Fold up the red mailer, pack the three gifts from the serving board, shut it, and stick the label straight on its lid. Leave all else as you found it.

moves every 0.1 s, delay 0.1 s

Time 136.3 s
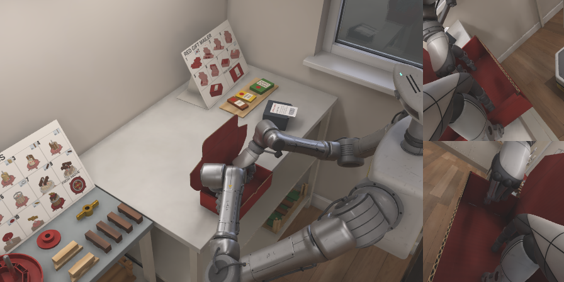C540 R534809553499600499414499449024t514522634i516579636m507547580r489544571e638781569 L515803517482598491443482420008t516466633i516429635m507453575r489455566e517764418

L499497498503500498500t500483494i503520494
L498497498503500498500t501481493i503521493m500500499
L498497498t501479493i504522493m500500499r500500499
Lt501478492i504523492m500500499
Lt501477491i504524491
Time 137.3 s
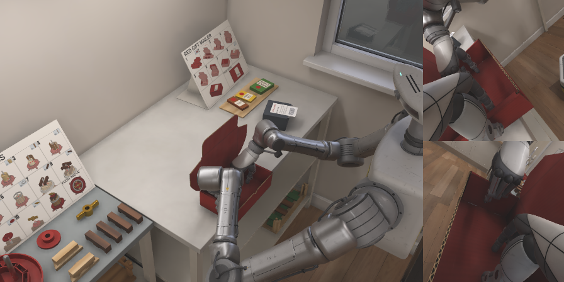C540 R534809553500600500414500449023t514524635i516579636m507547580r489544571e638781569 L515803516485599496442488419007t516465634i516432635m507452572r489455564e518764415

L500496500t502471487i506530487r500500499
Lt502470487i506530487
Rt501507499 Lt502469486i506530486
Lt502467485
Lt502466484m500501500
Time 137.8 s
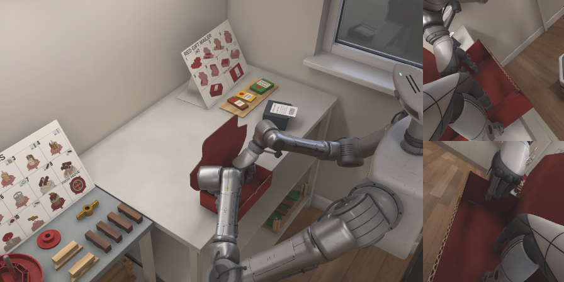C540 R534809553499600500414499449024t514523634i516579635m507547580r489544571e638781569 L514803516485599496442488419003t516464633i517438634m507451570r489455563e518764416

Lt503465483i505526487m500501499r500499499
Rt501507499 Lt503464483i505526487
Lt503463482i505526487
Ri500499500 Lt503463481i505526486
Ri501499500 L501496500t504462480r500500499
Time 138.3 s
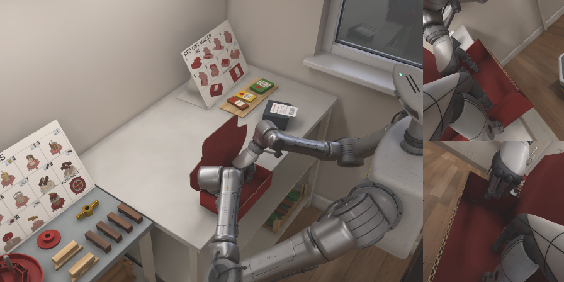C540 R534809553499600500414499449024t514523634i516579635m507547580r489544571e638781569 L514803516484599496442487419000t516463633i519444632m507450569r489454562e517764416

Rt501507499 L501495501t504461479m500501499
Lt504460478i505523487
L501496501t504459477
Lt504458476i505524486
Lt504458476m500502499r500500499
Lt504458476
Lt505458476
L500497501500500496500t503466483i504518490
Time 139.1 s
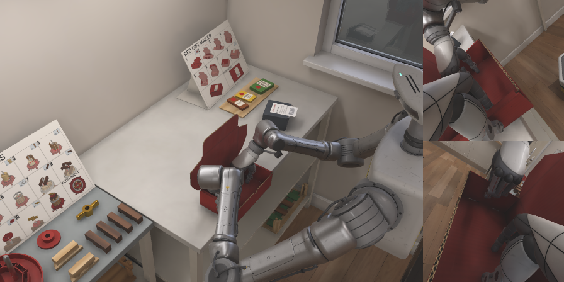C540 R534809553499600499414499449024t514523634i516578635m507547580r489544571e638782569 L514802516484599495442487419000t517462633i518443632m507450568r489454560e517764416

L498497500498499489500t501474488i502511495m500501500r500499500
L496498500496499484500t500479492i501506498
Rt501507499 L496498500495499482500t500483494i501503499
L496498500496499483500t499486495i500503499
L497501500497499486500t499488496i500502499
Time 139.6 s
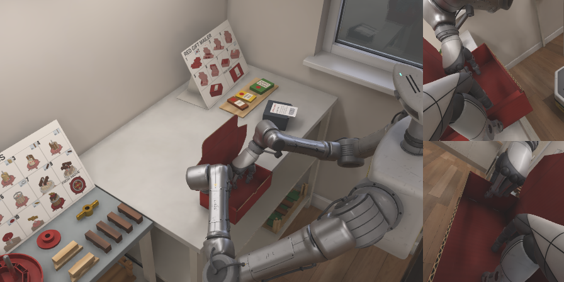C540 R534809553499600500414499449024t514523634i516579635m507547580r489544571e638781569 L514802516503600491441495419000t517461633i518440633m507451567r489453560e516762419

L498504500497499490500t499490496i500502499
L499507500t499490496i500501499
L499510499t499490496
L499512499t499489496i500499500
Ri501497500 L499513499t500492498i500503499
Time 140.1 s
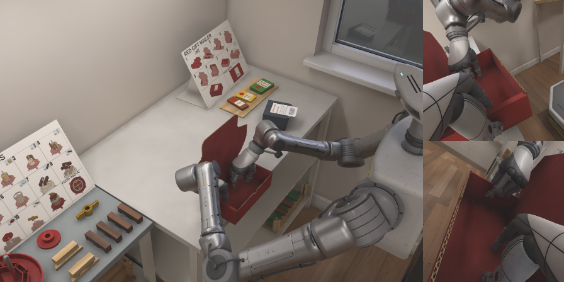C540 R534809553499600500414499449023t514524634i516580635m507547580r489544571e638781568 L514802516516598489441500419001t517462633i518440633m507450566r489453560e515761422

Rt501505500 Lt500492498
Lt500492498
Lt500492498i500501500
Rt501504500i501496500 Lt500492498
Lt500492498
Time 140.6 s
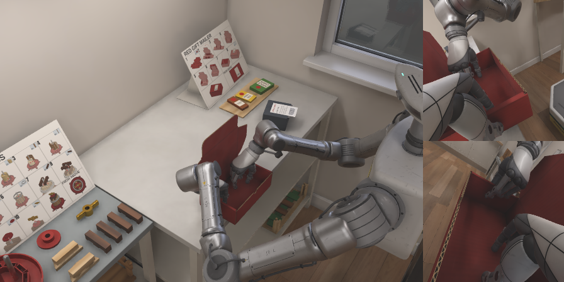C540 R534809553499600500414499449023t514524634i516580636m507547580r489544571e638781569 L514802516515598489441500419002t516463633i518441633m507450565r489453559e515761422

Rt501503500 Lt500492498
R499507499t500501500i500499500 L498509498t501484495i501508497m500501504r500501502
R496501497499498499500t500499500i501500500 L498505498t502476491i503516493
R492497498 L496502500t502476490m500501503r500501501
R488494502i500502500 L492501503t502474490i503518492
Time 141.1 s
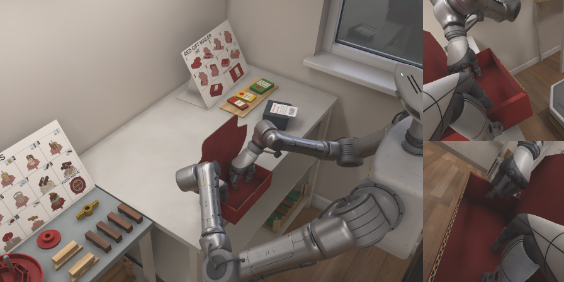C540 R533809552500600499415499448024t514523634i517578636m507547580r489544571e637781569 L513802516516598489441500419000t517462633i518442633m507451566r489453560e515761422

R483493508500499501500t500498500i500503500 L486500508t502474490
R479495514t499497500i499502500 L480500514t503474490i501519491
R483498513 L483501513t503473489
R492499507 L492501506t504473489
R499499502 Lt504473489
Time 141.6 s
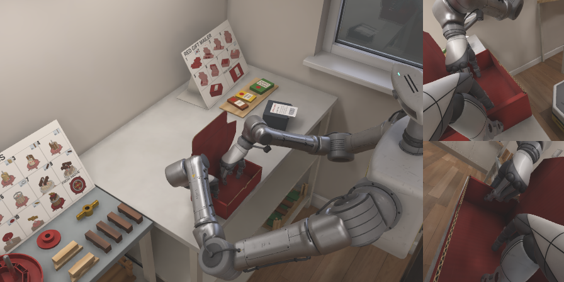C540 R524807557500600499415499447028t514520634i516581636m507547580r489544571e629777571 L505802522517598488442500419000t517462634i518442633m507451566r489454561e513758429

Lt504473489i503518492
Lt504473489
Lt504474489i502519491 B502496504
B509488514
L501501501 B518476528
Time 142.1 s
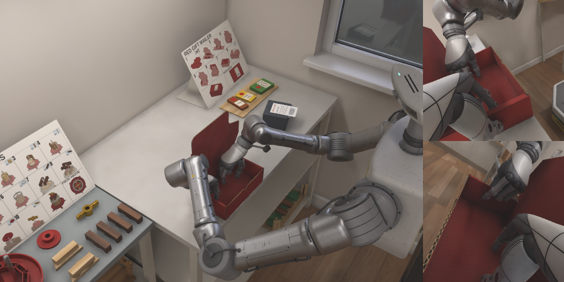C540 R523807557499600499416499446028t514520634i516581636m507547580r489544571e629776571 L505802521517598488443500418000t516462634i521442633m507451567r489454561e513757429

B526465540
B533456549
B537451554
B538451556
B535454554
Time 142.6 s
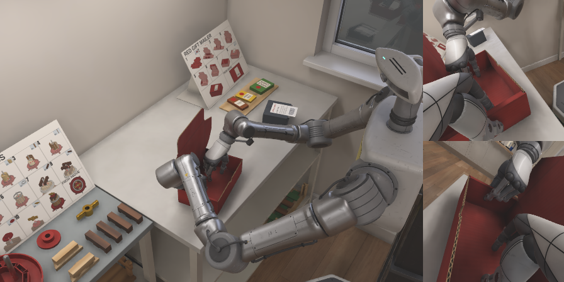C540 R507807563499600499425499433028t514520634i516581636m507547580r489544571e611776591 L494802524519598491456500410000t516462634i518442633m507451567r489454561e517757434

B531460547
B524468537
B515479523
B506491510
hold
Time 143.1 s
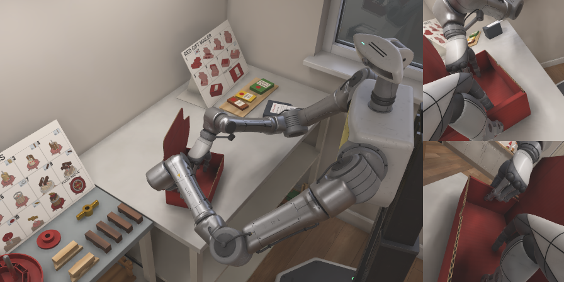C540 R493807565500600498435499424028t514520634i516581636m507547580r489544571e590776608 L485802525520598493469500405000t516462634i518442633m507451567r489454561e521757438

hold
hold
hold
hold
hold
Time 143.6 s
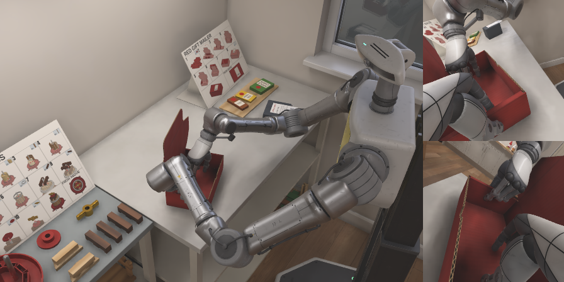C540 R493807564499600499435499424028t514520634i516581636m507547580r489544571e589776608 L486802524520598493469500405000t516462634i518442633m507451567r489454561e521757438

hold
R499501500500499500500 L501499499i503517492
R492508499501495500500 L501498499500498500500t502487496i501508497
R485514498501492500500 L500498498500497500500t500501500i500501500m500499500
R488511498501493500500 L499498498500496501500i500499500m500500499
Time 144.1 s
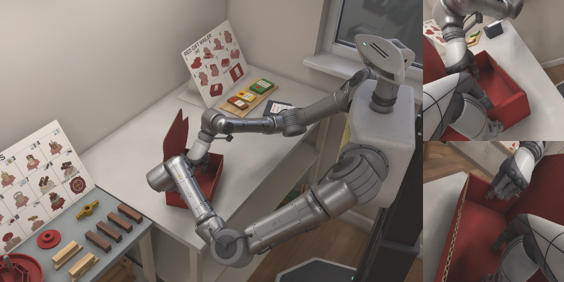C540 R489809563499600500440499420028t513518634i517578635m507547580r489544571e585774607 L486801524521598494471500404000t516463634i518441634m507451568r489454561e521758437

Ri499504500 L499497498500496501500t500501500m500500499
Rt500502500 L499495498500496502500t500501500
Rt500503500i499506501 L500489498501497504500t500502500i500500499
R502510501i499506501 L503476498503498509500t499506500i499496500m500501502r500500501
L505465497504498512500t499503500m500500502r500501503
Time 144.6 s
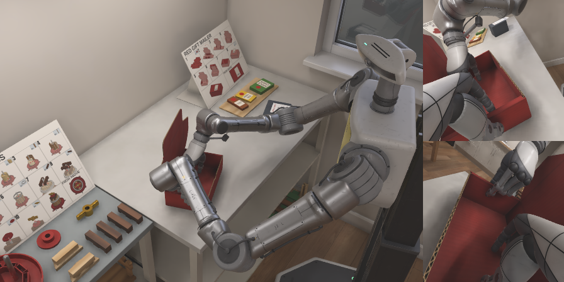C540 R488809563499600500442500418028t513519634i517579635m507547580r489544571e583773607 L485796523513599497477500403006t516466634i517437634m508451567r489454561e522758433

Ri499507501 L502465494505493508500t499504500i499492501m500503504r500502505
Rt500503501 L497473490506487500500t499506500i499490501m499501507r500502507
Ri499508502 L492483485508480490500t499509500i500488501m499501504r500501506
L488489481510474483500t498510500i500488501m499498505r500501505
Ri499509501 L486492479511471479500t499509500i500490500m500500506
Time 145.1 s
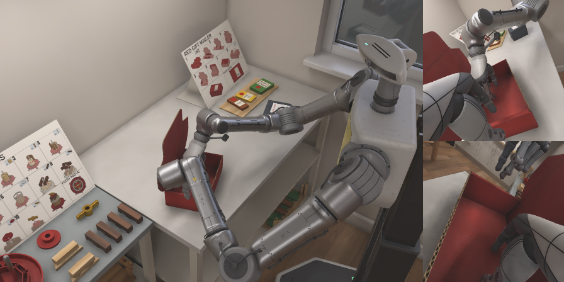C540 R488809563499600500442500418027t513520634i517579635m507547580r489544571e583773607 L484784518514599509499510400020t514475634i517424635m507453574r489456569e525757423

L486493478511471479500
Ri499510501 L487494478510471479500i500498500
Ri499511501 L488494479510471479500m500500501
Ri499511500 L489494479510471480500m500500501
Ri499512500 L489494478510471480500
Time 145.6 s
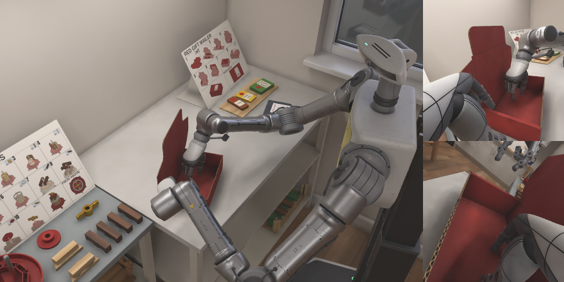C540 R488809563499600500442500418027t513520635i517579636m507547580r489544571e583773607 L479779508536584541554518418031t513482634i516416635m507453580r489457571e536764412

Rt500502499 L490494478510472480500
Ri499508500 L489495480510472480500
L484495486509475482500
Rt500504500i499504501 L476497493508479485500
Rt501511499i501492500m500500498r500500499 L461499506505487491500
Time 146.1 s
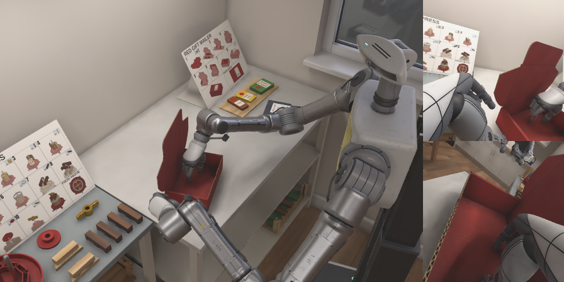C540 R488809563499600500442500418030t513519634i516583635m507547580r489544571e583773607 L471775499533561572590504456031t513482634i516417635m507453580r489457571e549771405

Rt502520496i502482497m500500496r500500497 L448502517
Rt502526494i503476495 L439502524
Rt500515497i502481496m500500497r500500497 L442502525
Rt497484503i499505501m500500502r500500503 L465499517499499501500
Ri498517504 L489498508
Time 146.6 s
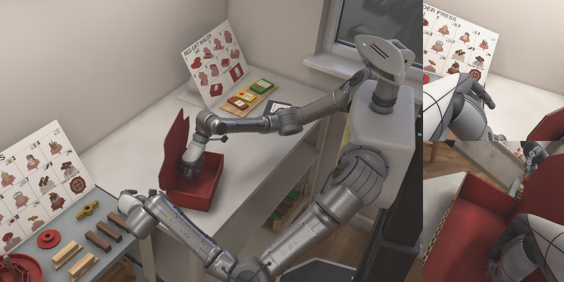C540 R487810562499600499442498418000t517540630i518566631m507547576r489544568e583773606 L443776507531556577593499463031t513482634i516417635m507453580r489457571e531764423

Rt496476505i498522505
Rt496477504i498522504m500500502
Rt496479502i498521502
Rt497481501i499519501
Ri499517500 L499500502
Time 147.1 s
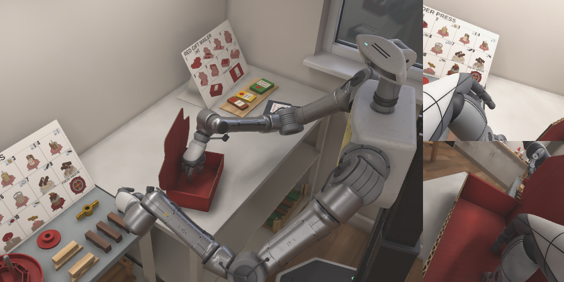C540 R488809563499600500442499418026t514521634i516580635m507547580r489544572e583773607 L443776508530557576593500463031t513482634i516417635m507453580r489457571e531764423

Rt498487500i499515500 L499500502
hold
Ri499507500
Rt499492500i500505500
Rt499493501i500504501
Rt499494501i500503501 L503500511
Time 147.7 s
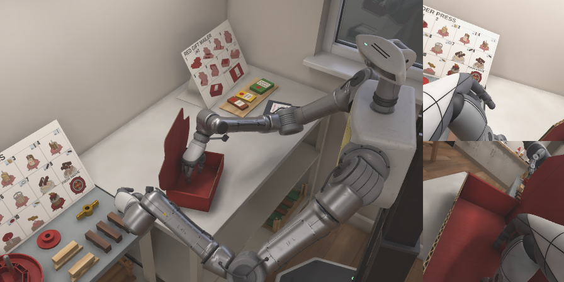C540 R488809563499600500442499418036t513516634i516588635m507547580r489544572e583773607 L443776508530557576593500463031t513482634i516417635m507453580r489457571e530764424

Rt499495501i499501501 L508500529500501500500
Rt499496501i499501500 L514500536
Rt500497501i499500500 L519499526
Rt500498500i500499499 L523500511500499500500
Ri500497500 L527500500500497500500e519517492
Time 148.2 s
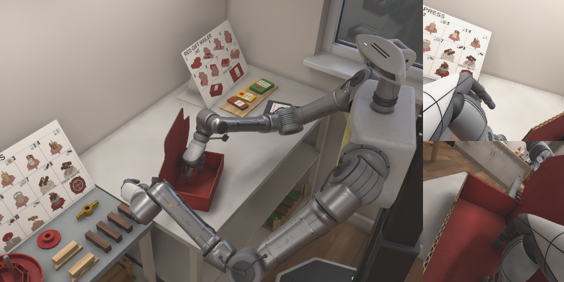C540 R488809563499600500443500418035t513516635i516588636m507547580r489544572e583773607 L449776519531557576593500463031t513482634i516417635m507453580r489457571e533768427

Rt500499500i500496500 L529501498500496500500
Ri500495500 L531500503500495500500
Rt500502500i500494500 L529500511500495500500
Ri501493500 L525500519500495499500t500504501
Rt501504500 L518500525500495499500t500499501i500504500
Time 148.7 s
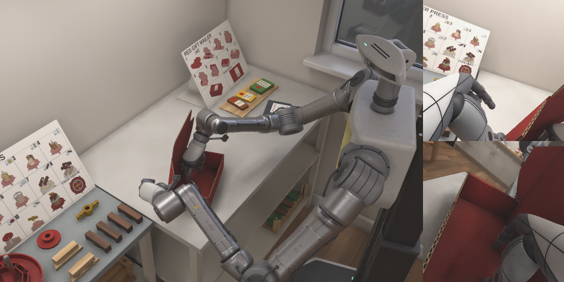C540 R487809562499600500443499418036t513515634i516587636m507547580r489544572e583773607 L461776520524558578595500470028t514479634i516417635m507453580r489457571e542776424

Ri501491499 L510500529500496500500t501496500i500505500
Rt501505500i501490499 L504501526i500505500
Rt501506500i501489499 L501501518t501495500i500505500
Rt501506500 L500501512t501496500i500505500
Rt501507499i501491499 L500501509t501496500i500505500
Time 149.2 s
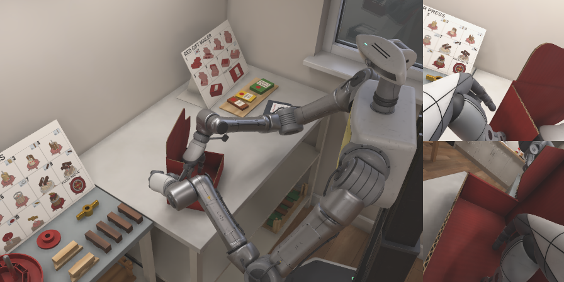C540 R488809563499600500442500418033t513516634i516584635m507547580r489544572e583773607 L466776531521558579597500475023t514477634i517423636m507453580r489457571e545781433

Rt501508499 L499501509t501495500i500505500
Rt501509499i501491499 L498501509i500505500
Ri501491500 L497501509t500501500i500505500
Rt501510500 L497501509i500505500
L497500508i500506500
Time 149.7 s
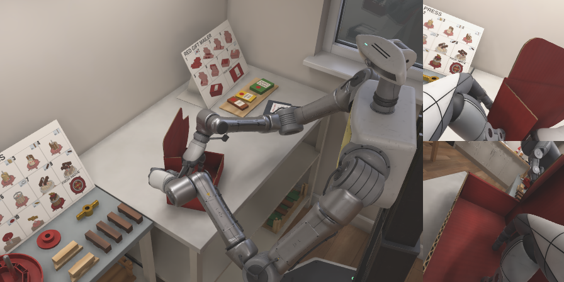C540 R488809563499600500442499418030t513518634i516582635m507547580r489544572e583773607 L465777535521558579597500475017t514475634i517431636m507453580r489457571e543780436

Rt501509500 L497500506i500506500
L497500505i500506500
Ri502492499 L497501505i500506500
Rt502509499 L497501504i501506500
Li501506500
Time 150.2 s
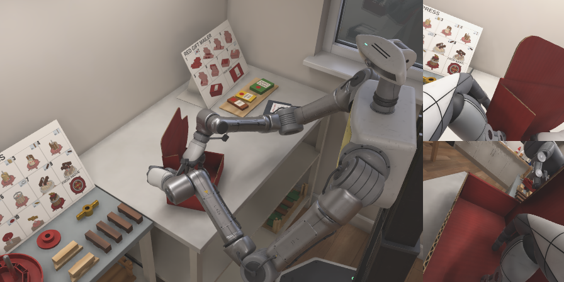C540 R488809563499600500442500418028t513519634i516581635m507547580r489544572e583773607 L463777537521558579597500475015t514477634i517440636m507453580r489457571e542780438

Lt501490498i501508497m500500499
Li501506497m500500498r500500499
Lt501486498i501507497m500500497r500499498
Ri500494500 L499500501t501485498i501507498m500500497r500499497
Ri500495500 Lt501485498i501507498m500500497
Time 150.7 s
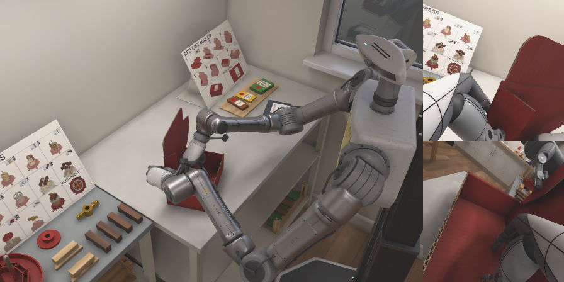C540 R488809563499600500442500418028t513520634i517580635m507547580r489544572e583773607 L463777538521558579597500475005t515472634i519449634m507453578r489456569e542780439

Lt501486497i502508496m500500497r500500497
Ri500496499 Lt501487497i502511495m500500497r500500497
Lt501485497i502512495m500500497
Lt501483496i502512495r500499498
Ri500497500 Lt501481495m500499498r500499498
